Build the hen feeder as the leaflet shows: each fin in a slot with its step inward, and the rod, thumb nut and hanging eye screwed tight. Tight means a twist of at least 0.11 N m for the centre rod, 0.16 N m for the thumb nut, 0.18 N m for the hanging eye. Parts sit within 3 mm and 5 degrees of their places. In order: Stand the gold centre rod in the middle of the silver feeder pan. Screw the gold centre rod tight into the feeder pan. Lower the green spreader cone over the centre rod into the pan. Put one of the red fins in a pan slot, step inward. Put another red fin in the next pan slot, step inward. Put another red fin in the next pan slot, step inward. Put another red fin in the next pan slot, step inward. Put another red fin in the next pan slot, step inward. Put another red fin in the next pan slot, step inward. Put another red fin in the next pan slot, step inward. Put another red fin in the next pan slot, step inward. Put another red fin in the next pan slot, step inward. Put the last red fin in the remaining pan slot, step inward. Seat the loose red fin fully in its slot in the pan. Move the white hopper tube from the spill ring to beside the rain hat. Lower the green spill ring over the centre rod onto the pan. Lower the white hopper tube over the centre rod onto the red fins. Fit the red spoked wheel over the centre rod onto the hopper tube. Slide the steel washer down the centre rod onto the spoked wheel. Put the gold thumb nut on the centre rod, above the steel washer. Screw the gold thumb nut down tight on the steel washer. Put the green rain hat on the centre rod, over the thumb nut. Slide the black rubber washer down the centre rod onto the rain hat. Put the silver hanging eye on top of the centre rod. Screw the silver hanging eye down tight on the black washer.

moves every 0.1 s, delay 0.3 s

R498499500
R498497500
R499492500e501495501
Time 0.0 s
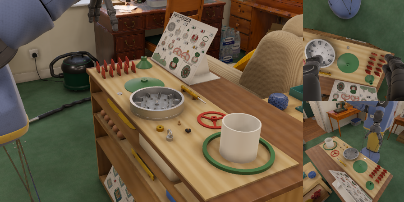C528 R448596613500600500441500581152t500408677i515590678m485590678e498501518

R499485500e501487501
R498479500e501481501
R498474500e500478501
R498470500e499476500
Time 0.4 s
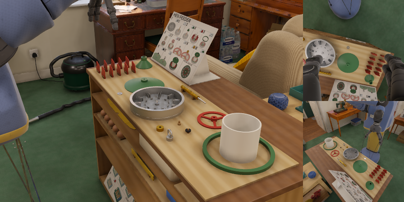C528 R448593613500600500441500581152t500408677i515590678m485590678e498500518

R499473500e499478500
R499478500e500481501
R499479501e501481501
R498479501e501480502
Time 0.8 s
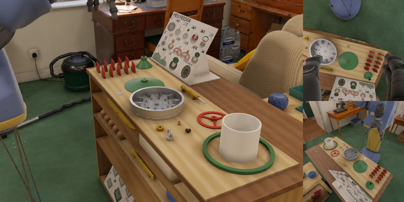C528 R448582613500600500441500581152t500408677i515590678m485590678e498489518

R498478500e501480501
R498476500e501479501
R498476500e501479501
R498476500e500479501
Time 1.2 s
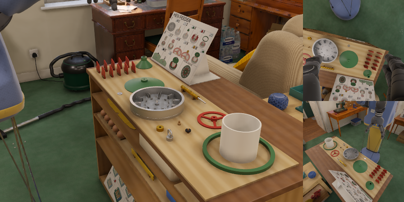C528 R448574613500600500441500581152t500408677i515590678m485590678e498480518

R498478500e500481501
R498483500e501484501
R498490500e502490502
hold
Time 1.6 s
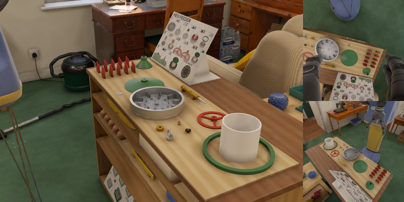C528 R448564613500600500441500581152t500408677i515590678m485590678e498471518

hold
hold
hold
hold
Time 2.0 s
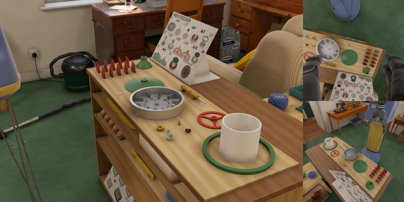C528 R448561613500600500441500581152t500408677i515590678m485590678e498466518

B501502499
B503509497
B507519494
B510529490
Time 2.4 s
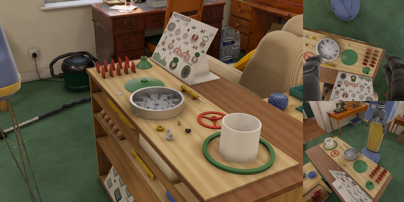C528 R448561613500600500441500581152t500408677i515590678m485590678e498466518

B514539487
B517547484
B520554482
B521559480
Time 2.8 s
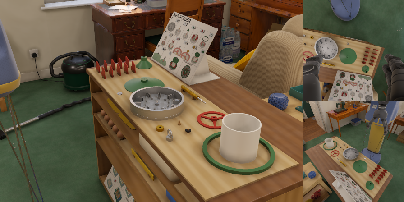C528 R448561618499600500442500582152t500408677i515590678m485590678e496466524

B523563479
B524566478
B524566478
B524564478
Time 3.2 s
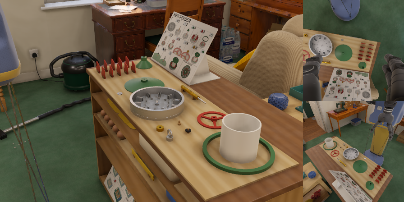C528 R449561638500600500447500585152t500408677i515590678m485590678e492466538

B523561480
B520556481
B518550483
B515543486
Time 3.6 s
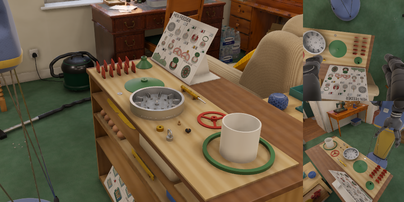C528 R451561660500600500453500588152t500408677i515590678m485590678e488466556

B512534489
B509525492
B505514495
hold
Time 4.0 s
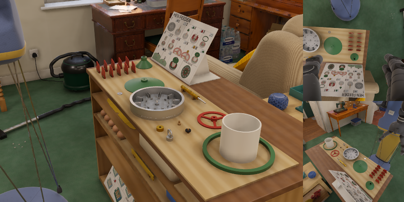C528 R453561675500600500457500590152t500408677i515590678m485590678e485466571

hold
hold
hold
hold
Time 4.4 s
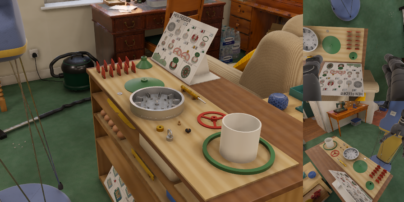C528 R453561679500600500458500591152t500408677i515590678m485590678e484466575

hold
hold
hold
R504505495500503500500t500503500i500497500m500497500e501497494
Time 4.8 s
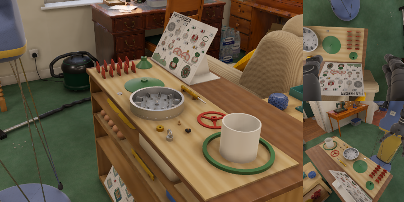C528 R454561678499600500458500591152t500408677i515590678m485590678e484466575

R511514490500506501500t500512500i500489500m500489500e501492488
R520523482499511501500i500488500m500488500e502488480
R528530476499515502500t500510499i500489499m500489499e501484475
R533536472500517502500t500507499i500490499m500490499e504488471
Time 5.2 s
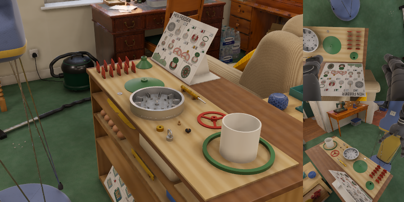C528 R455563677499600500461500592152t500410677i515588678m485588678e484465574

R536538470500518502500t500507500i500489500m500489500e515506469
R536539469500518503500t500506500i500488500m500488500e525525468
R537540469500519503500t500507500i500488500m500488500e528534466
R537540468500519502500t500507500i500488500m500488500e526535466
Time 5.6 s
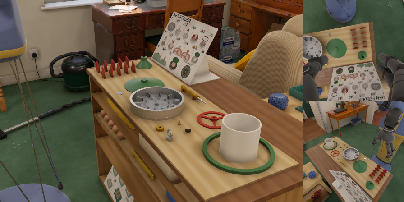C528 R467576666497600499481500598125t500424676i515572678m485572678e484459565

R536539469501518502500t500508500i500488500m500488500e523534467
R533536471501517502500t500508500i500488500m500488500
R531535473500517501500t500509500i500488500m500488500
R532536472500517501500t500509500i500488500m500488500e519541467
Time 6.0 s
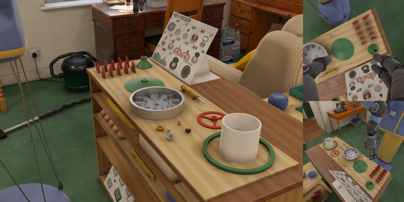C528 R484594653492600500509500600102t500433677i515557678m485557678e495470551

R535538471501517502500t500510500i500488500m500488500e517541465
R537540468501518502500t500509500i500488500m500488500
R536539469501519501500t500511500i500488500m500488500
R536540468501519501500t500512500i500488500m500488500
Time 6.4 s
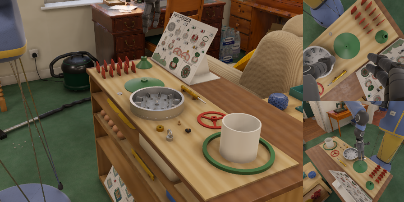C528 R498610640490599503534501594077t500443677i515543678m485543678e503485537

R536539469502519501500t500512500i500495500m500495500e507534465
R537539469502519501500t500512500i500495500m500495500e505533466
R536539469502518501500t500512500i500496500m500496500e503531469
R536540468502519501500i500499500m500499500e502534469
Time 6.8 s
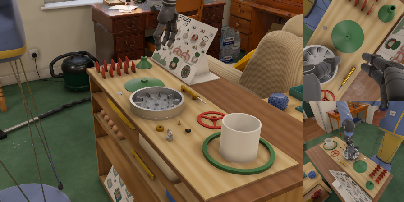C528 R514627627488599508558501582049t500457677i515529678m485529678e507500522

R536539469502519501500t500506499i500494499m500494499e501533470
R534538471502517500500t500504500i500499500m500499500e500530474
R531537473502516500500t500505499i500496499m500496499e499531478
R523531480502512500500t500500501i500501500m500501500e499525485
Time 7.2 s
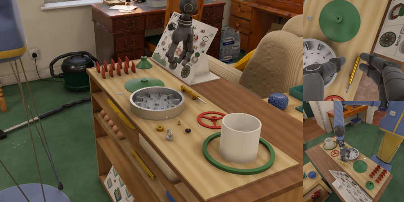C528 R530645613488598513578501563033t500470677i515526678m485526678e509513509

R514523488501508499500t500501500
R506513496501504499500
hold
R499499500
